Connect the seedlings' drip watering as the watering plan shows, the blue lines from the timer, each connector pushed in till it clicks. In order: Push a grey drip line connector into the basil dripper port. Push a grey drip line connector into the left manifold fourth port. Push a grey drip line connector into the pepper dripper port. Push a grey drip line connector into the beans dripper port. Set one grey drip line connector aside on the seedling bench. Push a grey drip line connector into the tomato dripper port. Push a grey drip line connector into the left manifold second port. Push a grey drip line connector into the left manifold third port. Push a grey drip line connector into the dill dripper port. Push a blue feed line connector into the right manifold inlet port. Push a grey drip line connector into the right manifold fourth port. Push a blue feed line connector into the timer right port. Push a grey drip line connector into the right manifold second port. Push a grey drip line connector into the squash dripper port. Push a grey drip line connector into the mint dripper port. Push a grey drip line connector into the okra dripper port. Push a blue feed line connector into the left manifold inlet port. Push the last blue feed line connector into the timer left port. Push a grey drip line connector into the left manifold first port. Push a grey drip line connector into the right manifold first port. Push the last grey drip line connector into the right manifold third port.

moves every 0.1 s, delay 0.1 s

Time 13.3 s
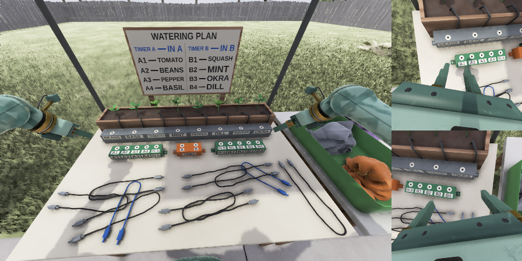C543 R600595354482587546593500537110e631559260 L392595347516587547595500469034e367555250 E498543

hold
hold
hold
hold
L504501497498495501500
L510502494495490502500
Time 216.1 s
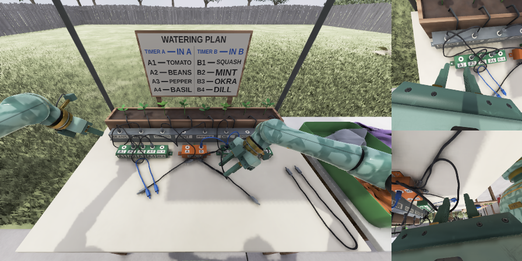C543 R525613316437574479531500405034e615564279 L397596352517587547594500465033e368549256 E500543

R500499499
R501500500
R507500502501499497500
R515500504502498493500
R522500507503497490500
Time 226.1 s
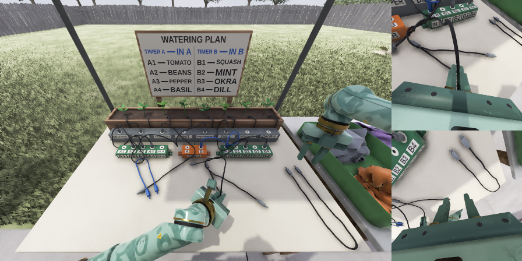C543 R599600318489597477591500458034e631544262 L526628300555562556571500430004e431615244 E500543

L470489500494498505500
L469486501492498507500
L472482503490498510500
L477478505488498511500
L484476507487499512500e541500516
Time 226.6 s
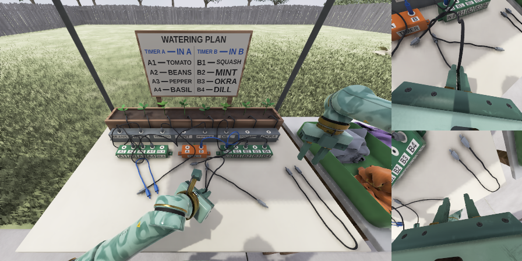C543 R599600318489597477591500458034e632544262 L511622301546574549573500432004e428615245 E500543

L491477508487499512500
L497480508489499512500
L504481507491500509500e534488530
L506482508491500508500e492473567
L507484511490500510500e473455589
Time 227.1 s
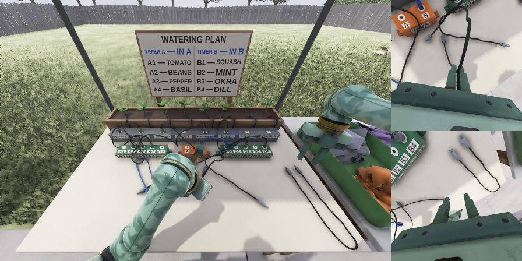C543 R599600318489597477591500458034e631544262 L507611304530590532574499433004e450613254 E500543

L508485512488500510500e479444582
L511486510489499509500e493446562
L512488507491499507500e503457540
L510491505493500505500e506470524
L507493504496500503500e505480515
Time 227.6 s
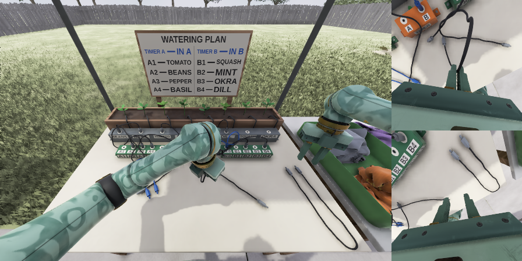C543 R599600318489597477591500458034e631544262 L512604309514598517574501433004e443589289 E500543

L504496502498500501500e502488508
L502499500e499494504
hold
hold
L500499500
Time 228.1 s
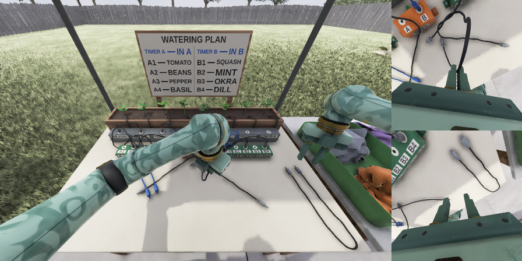C543 R599600318489597477591500458034e631544262 L514603310511599513574500433004e444583293 E500543

hold
L500497500
L501492499501500499500e497491506
L502485500502500498500e494483511
L504479501504500497500e494477514
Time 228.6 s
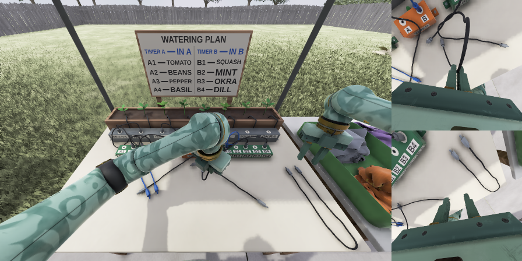C543 R599600318489597477591500458034e631544262 L515601310512598513574500433004e444581294 E500543

L506476502504499496500e496475513
L507476504503499496500e498475512
L507480505502500497500e500479509
L506485505502500498500
L504490504
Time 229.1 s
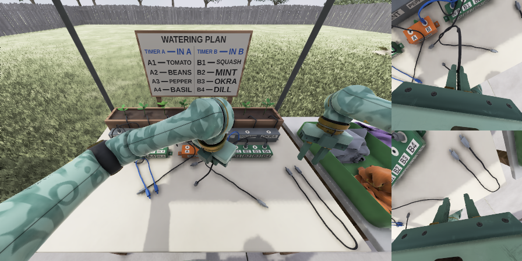C543 R599600318489597477591500458034e631544262 L518590312517597519575500433004e442569301 E500543

L502495502501500499500
L501500501
L502505501
L505510502
L508516503
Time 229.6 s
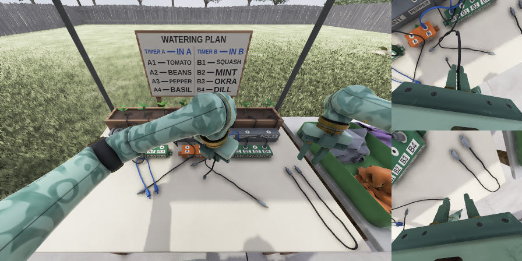C543 R599600318489597477591500458034e631544262 L519589313519596520575500433004e443568301 E500543

L511522506
L514529509e516527485
L517533511500500500500e520529482
L518534513e521526482
L519534514e520520484
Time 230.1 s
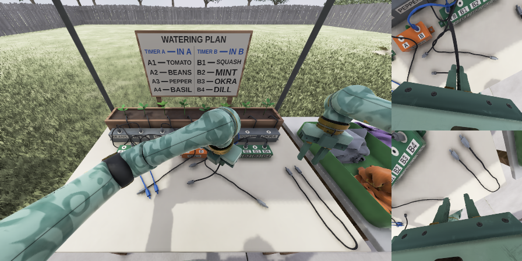C543 R599600318489597477591500458034e631544262 L526601317518596519575499433004e450579295 E500543

L519533514501500500500e519513486
L519532514e518508489
L518530513500501500500
L517529513
L515524512
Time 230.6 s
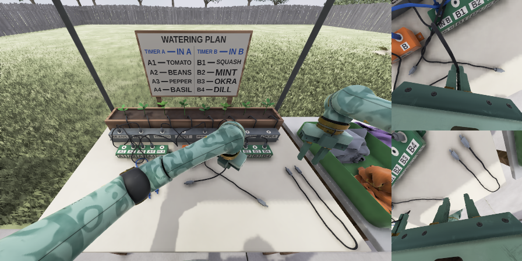C543 R599600318489597477591500458034e631544262 L535619325517597519574500433004e461585289 E500543

L513519510
L510512507
L507508505
L503504503
L501501501
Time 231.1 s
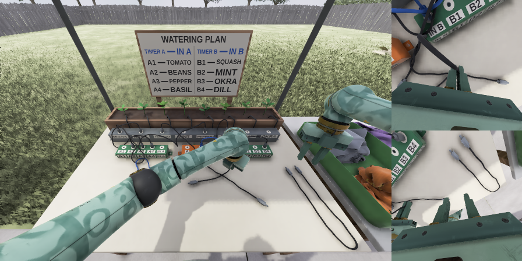C543 R599600318489597477591500458034e631544262 L542628329517597519574500433004e467583287 E500543

hold
hold
L500500500500500500530
hold
hold
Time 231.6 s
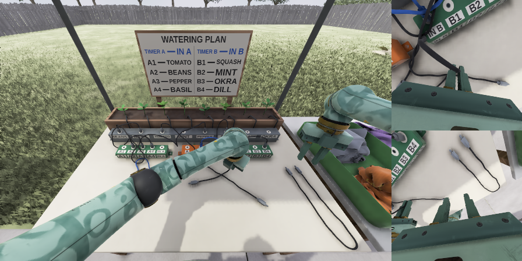C543 R599600318489597477591500458034e631544262 L542628330518597519574500433021e467583287 E500543

hold
L499499499
L498494497
L497488494501499500500
L494478491
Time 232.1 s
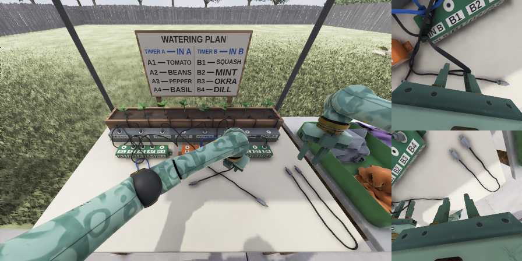C543 R599600318489597477591500458034e631544262 L542628329518597519574500433034e467583287 E500543

L489470487501499500500
L480462484502499499500
L469458482503497497500
L459458483503496497500
L452463487503496497500
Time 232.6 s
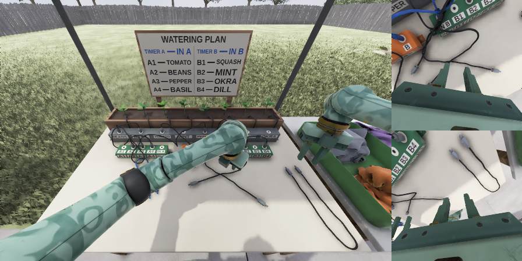C543 R599600318489597476591500458034e631544262 L533611322520595523576500435034e458586289 E500543

L447469491503495498500
L443474495503495498500
L440479499503495498500
L439482501503495498500e442491497
L438486504503494498500e444495489
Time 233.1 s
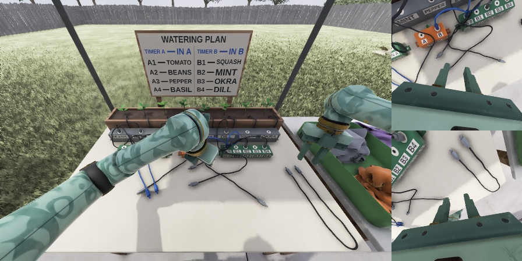C543 R599600318489597477591500458034e631544262 L506596319523592532581500441034e431582293 E500543

L438490506502494499500e446498482
L437493509502495499500e449500477
L437494511502495499500e452502472
L437496513502495499500e457503468
L437497514502494500500e462503466
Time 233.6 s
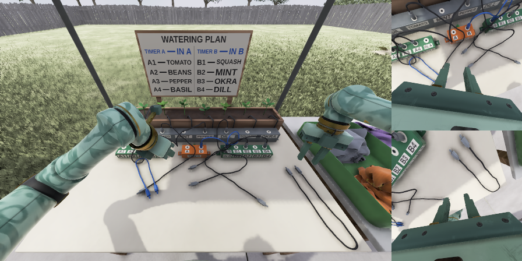C543 R599600318489597476591500458034e631544262 L474590322523589539586500449034e404582283 E500543

L437500516502495500500e468504466
L438501518502495500500e474504468
L439502520501495500500e480503471
L439503521501495500500e486503475
L440504523501496500500e490504481
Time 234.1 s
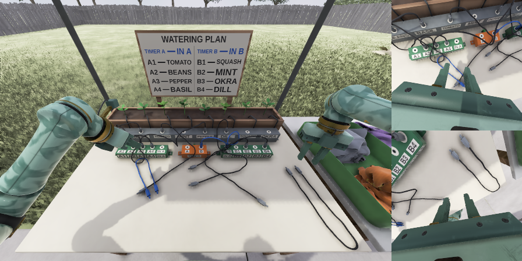C543 R599600318489597477591500458034e631544262 L442590331521588543590500457034e388584266 E500543

L441505524502496500500e494504487
L443506525501496500500e498503493
L446507525501496500500e501502499
L453506523501496501500e503500504
L461505520501497501500e504499507
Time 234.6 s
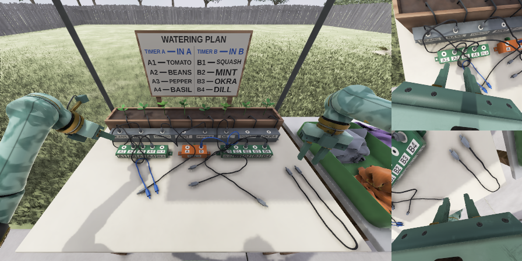C543 R599600318489597477591500458034e631544262 L412593344519587546593499463034e386586260 E500543

L470504516e503499507
L479504512e503499506
L488502507e502499504
L495500502500499500500
hold
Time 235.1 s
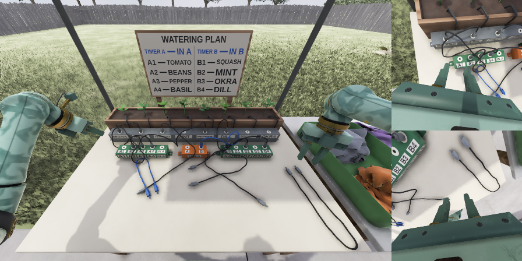C543 R599600318489597477591500458034e631544262 L398596352518587547594500465034e387585263 E500543

L500499500
hold
R492500500499502501500
R480502499498505501500
R466504499498508501500
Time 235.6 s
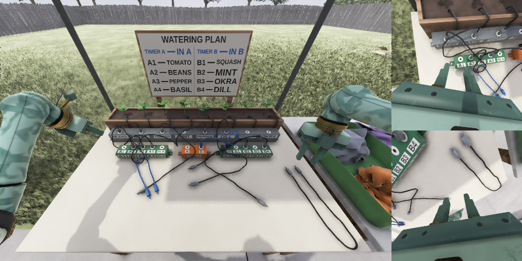C543 R597600318488596476590500456034e631544263 L397596352517587547594500466034e387585264 E500543

R455505498497511502500
R445506498496513503500
R439507498496515504500
R435509498496516504500
R436510498496516505500
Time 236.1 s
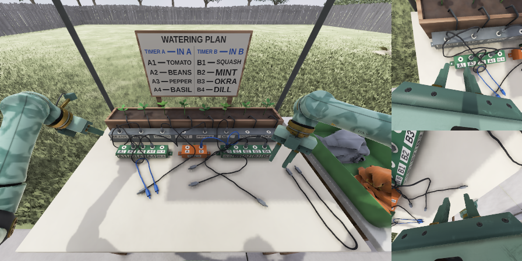C543 R571603317479594473577500437034e626546271 L397596352517587547594500466034e387585264 E500543

R436511498496516506500
R436512498496516506500
R436513499496516507500
R435514499496516508500
R436516499496516508500
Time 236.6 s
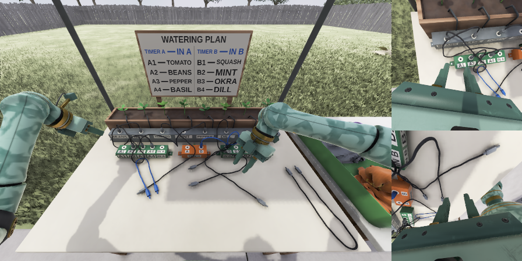C543 R537610316463589474556499417034e616552283 L397596352517587547594500466034e387585264 E500543

R437518499497515509500
R440521500497515510500
R445523500497514511500
R454525500497511511500
R465525500498509511500
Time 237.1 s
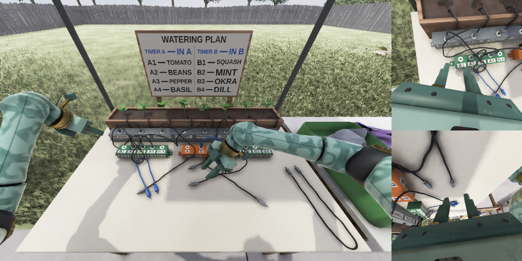C543 R506620315443579479534499406034e602564290 L397596352517587547594500466034e387585264 E500543

R478523500499506509500
R489520499499503508500
R495513500500502505500
R499506500500501502500
R500501500
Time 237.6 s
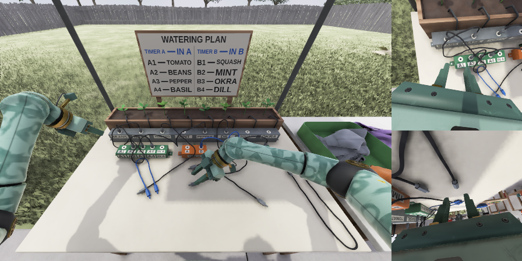C543 R497630315432571481526500404034e596576288 L397596352517587547594500466034e387585264 E500543

hold
hold
R501505498500500500494
R501510497501499500500
R500514497
R500515497
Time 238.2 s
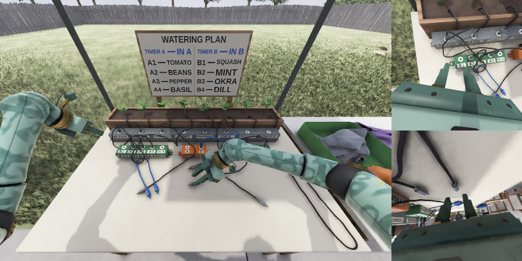C543 R497632314432571481527500404028e596577287 L397596352517587547594500466034e387585264 E500543

R501515498
R501512499
R500509500
R500506500
hold
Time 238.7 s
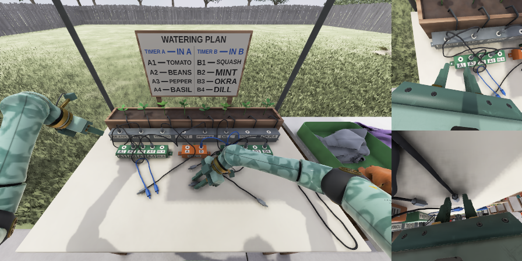C543 R497639314432571481527501404028e594581286 L397596352517587547594500466034e387585264 E500543

R500501499
hold
hold
R500500499500500500472
hold
hold
